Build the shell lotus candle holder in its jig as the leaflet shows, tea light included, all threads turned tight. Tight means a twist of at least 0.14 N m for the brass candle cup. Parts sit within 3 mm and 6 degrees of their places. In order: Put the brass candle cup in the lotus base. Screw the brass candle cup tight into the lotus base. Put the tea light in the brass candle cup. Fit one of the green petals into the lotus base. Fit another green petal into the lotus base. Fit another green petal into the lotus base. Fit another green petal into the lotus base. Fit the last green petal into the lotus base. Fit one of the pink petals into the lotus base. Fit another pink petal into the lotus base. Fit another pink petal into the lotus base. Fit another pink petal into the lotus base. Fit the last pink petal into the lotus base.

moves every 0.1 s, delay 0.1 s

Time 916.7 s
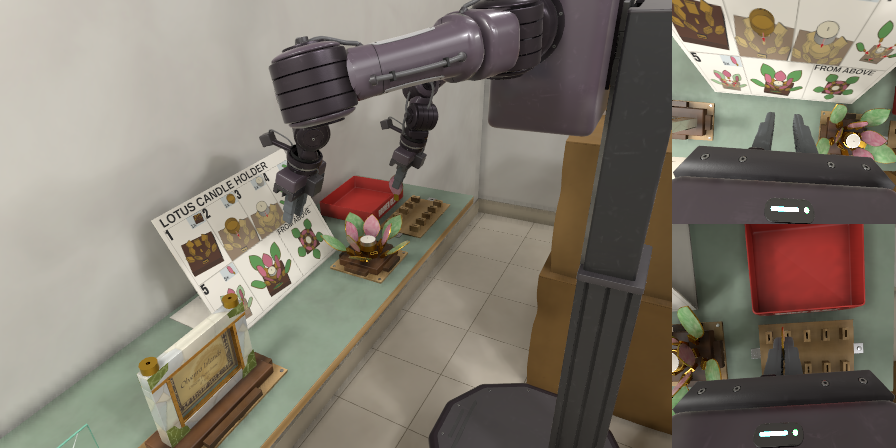C529 R531647568470594518549499587002e604557604 L470625488471594519553500585024e496537404

R488480457508482499500
R486486451508479499500e453501480
R486491449508479499500e448495476
R486496448508479500500e444485470
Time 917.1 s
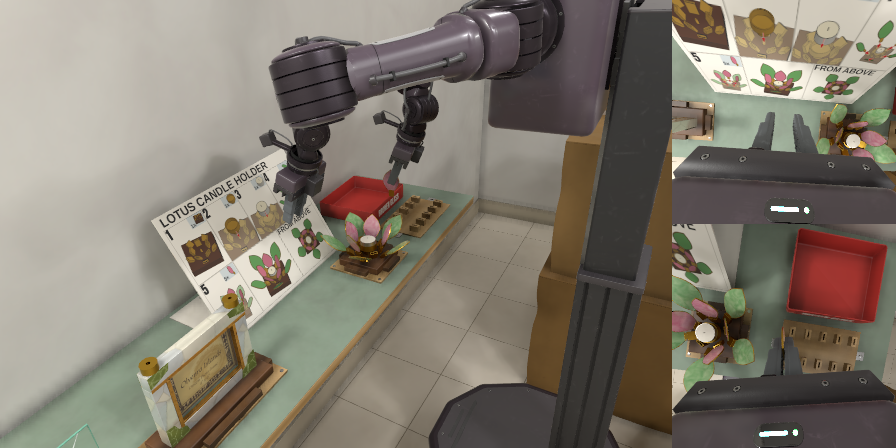C529 R525639547466592520519487597002e585557596 L469626487471594518553500585024e496537404

R486501449508478500500e448485464
R487506450509478499500e456496460
R488511450508479499500e465506458
R488514452507480500500
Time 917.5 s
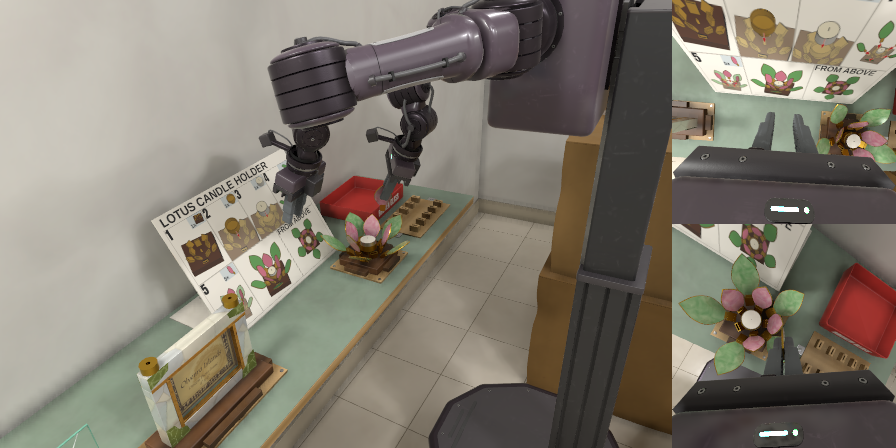C529 R519641527461590520491475596002e564555578 L469626487471594519553500585024e496537404

R489516456507482500500
R492519468505486500500
R496521481503491500500
R498520492501496500500e501512493
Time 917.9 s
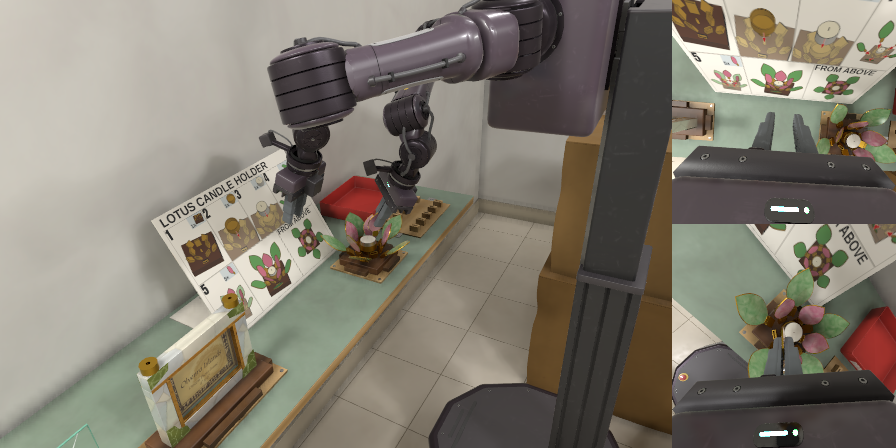C529 R514649510457588518468466589002e558559565 L469626487471594519553500585024e496537404

R500517498e504512499
R501509501e502505500
R502502500
R502499500500499500500
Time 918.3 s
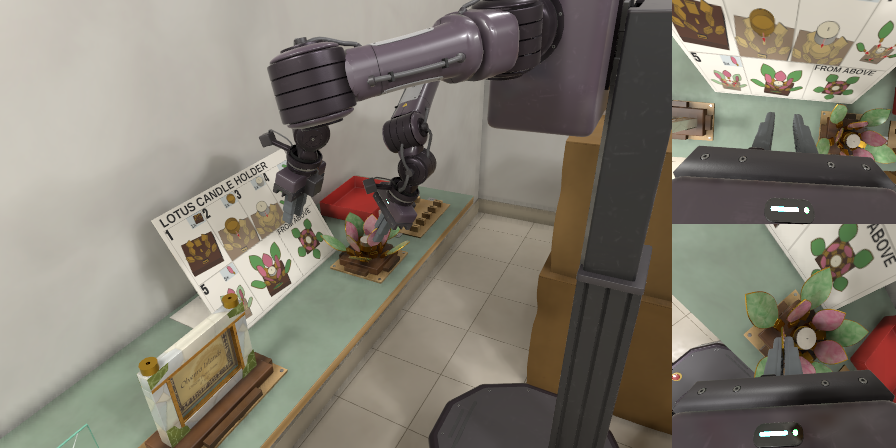C529 R514655509456588518466466588002e559562564 L470625488471594519553500585024e496537404

hold
hold
hold
hold
hold
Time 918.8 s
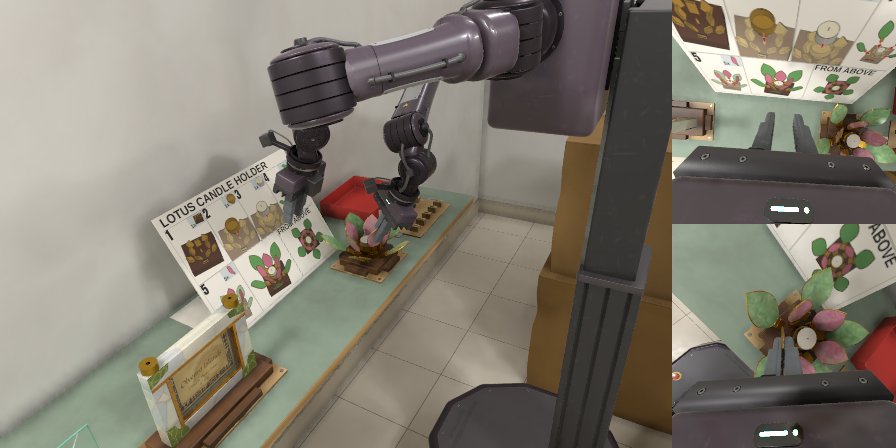C529 R514655509457588517466466587002e559561565 L469626487471594519553500585024e496537404

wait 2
R502500500
R502501500
R502501501
R501501501
R501502501
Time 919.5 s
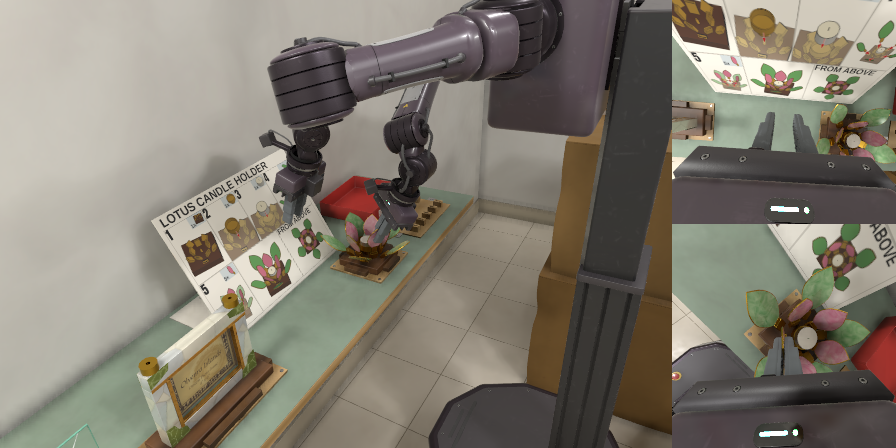C529 R514656509457588517466466587002e559562565 L469626487471594519553500585024e496537404

R501503501
R501504502
R501504502
R501504502
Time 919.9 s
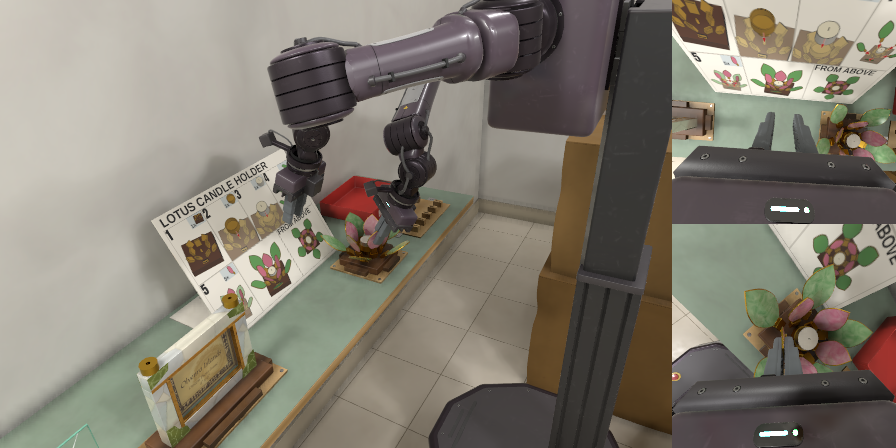C529 R514658510457588517466466587002e559562565 L469626487471594519553500585024e496537404

R501504502
R501504502
R500504502
R500504502
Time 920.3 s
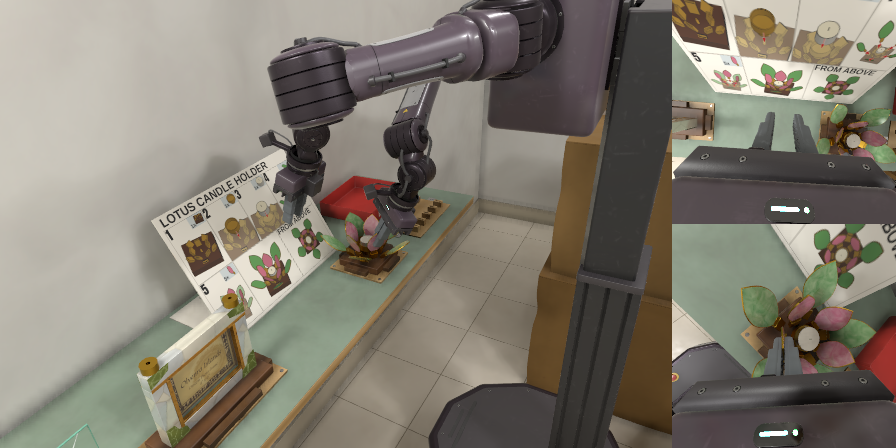C529 R513659511457588517466466587002e559562565 L469626487471594519553500585024e496537404

R501504502
hold
R501501501
hold
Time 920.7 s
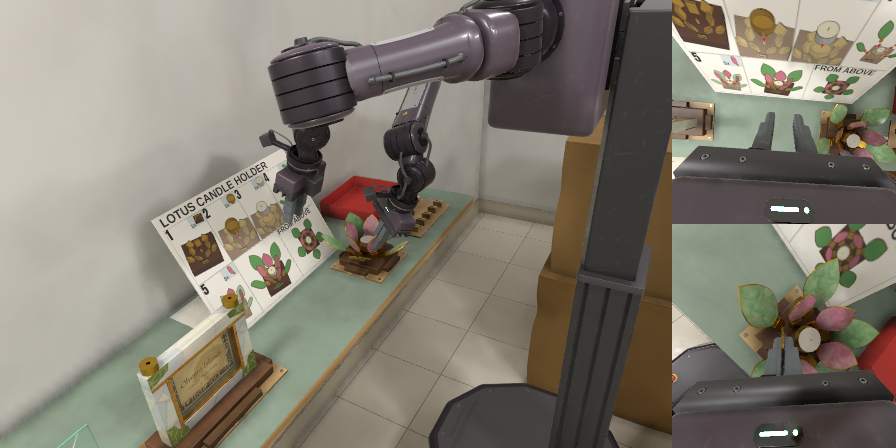C529 R513661511456588517466466587002e559563565 L470625487471594519553500585024e496537404

R501499500
hold
hold
hold
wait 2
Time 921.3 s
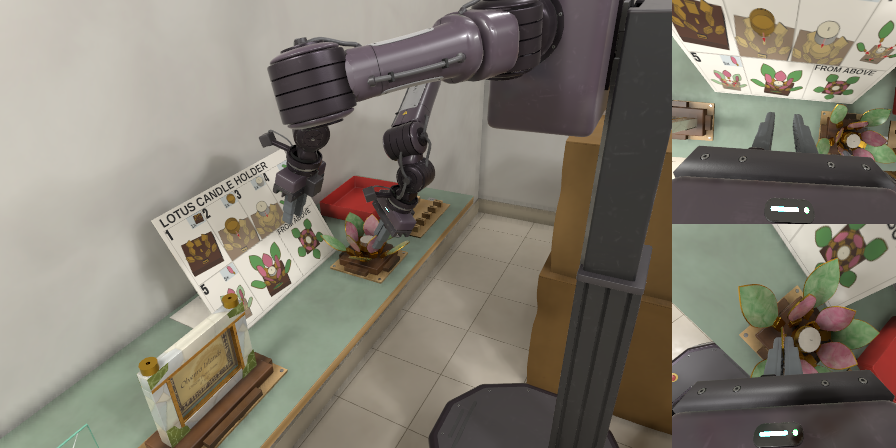C529 R513661511457588517466466587002e559563565 L470625487471594519553500585024e496537404

R502500500500500500522
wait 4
R501499501
hold
hold
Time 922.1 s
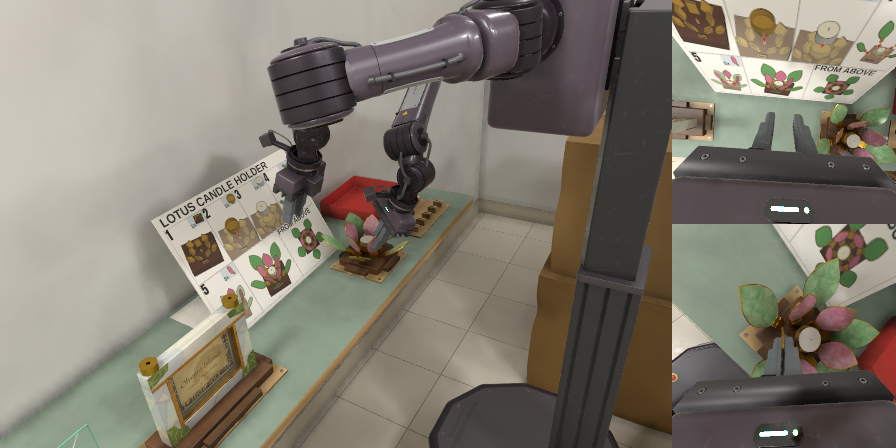C529 R513661511457588517465466587016e559563565 L469626487471594519553500585024e496537404

hold
hold
R502499500
R505493498
R509484496500500501540
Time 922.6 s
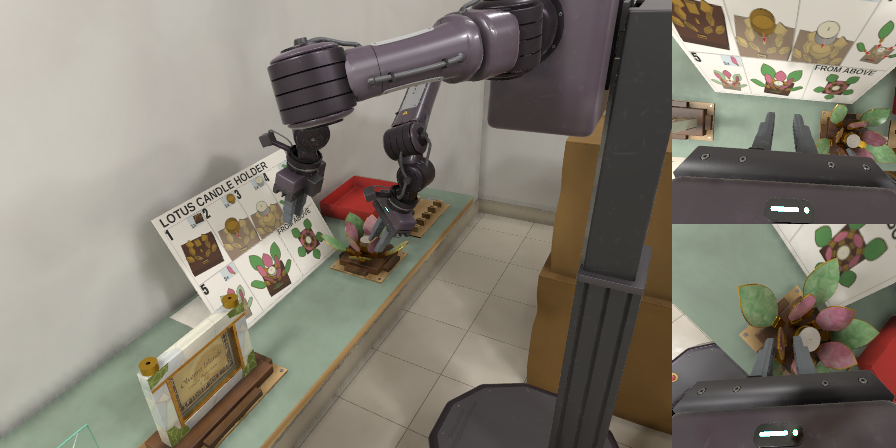C529 R514659510457588517466466587024e559563565 L469626487471594519553500585024e496537404

R513475495500500500540
R516469494499500500540
R516462495498500500540e497486505
R516455498498499499540e490467504
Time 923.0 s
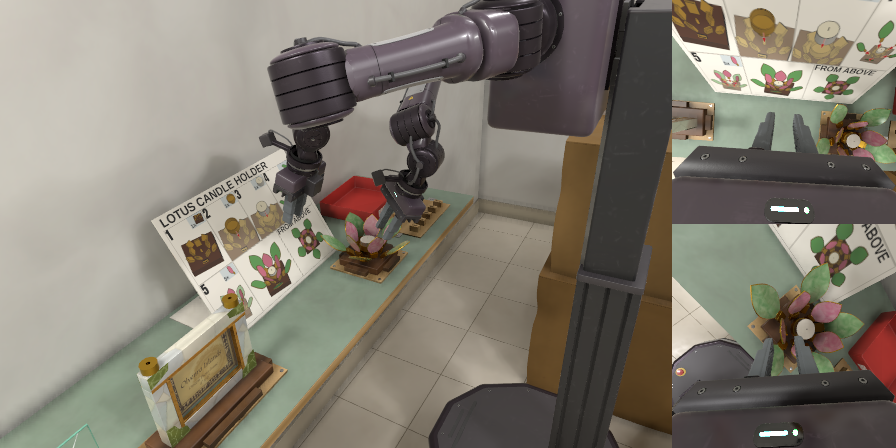C529 R520646508456589516465468588042e559559567 L470625487471594519553500585024e496537404

R516453500497499498528e487450504
R516456501497499497500e490444502
R514466501498499498500e494452501
R510477500498499498500e498464501
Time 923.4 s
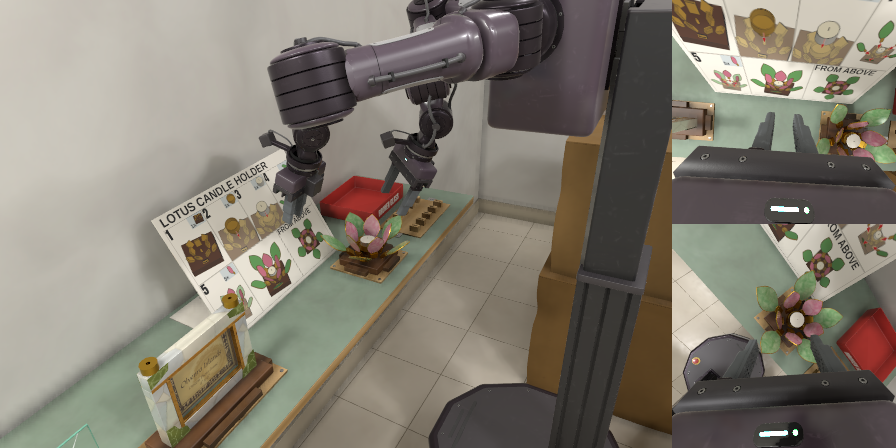C529 R526628508458590511463472589070e555538568 L469625487471594519553500585024e496536404

R506488500e499481501
Re500492500
hold
hold
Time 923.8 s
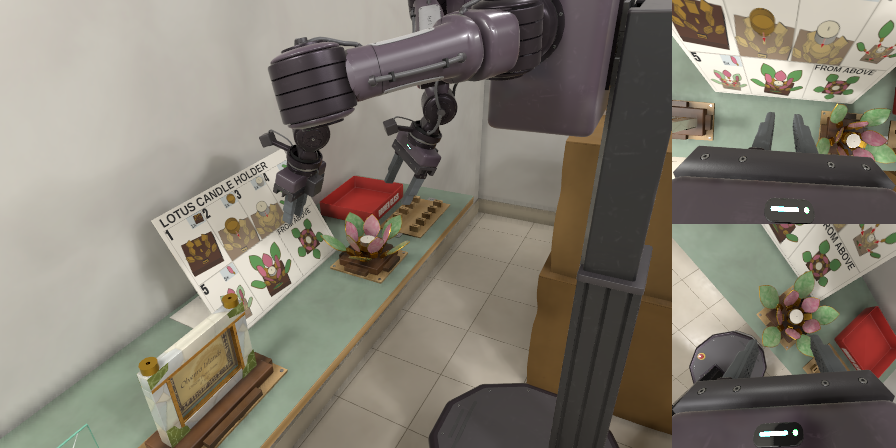C529 R527625508460591510462474589070e555532568 L469625487471594519553500585024e496536404

hold
hold
hold
hold
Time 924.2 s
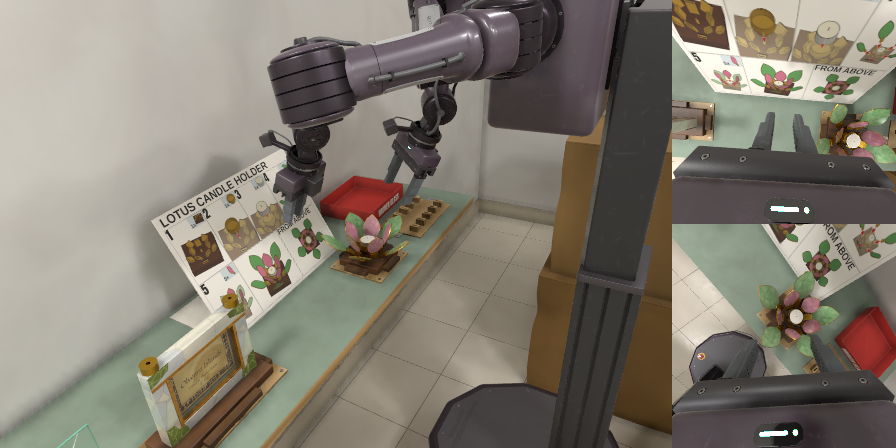C529 R527625508460591510462474589070e555532568 L470626487471594519553500585024e496537404

hold
hold
hold
hold
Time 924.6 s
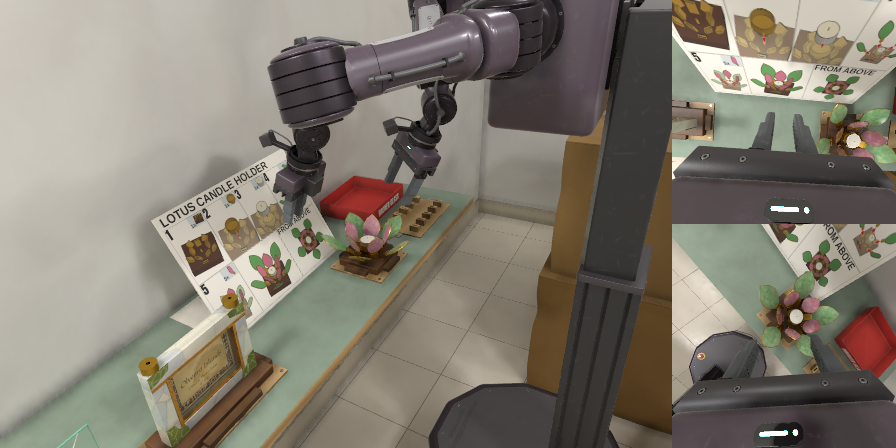C529 R527625508460591510462474589070e555532568 L469626487471594519553500585024e496537404

done
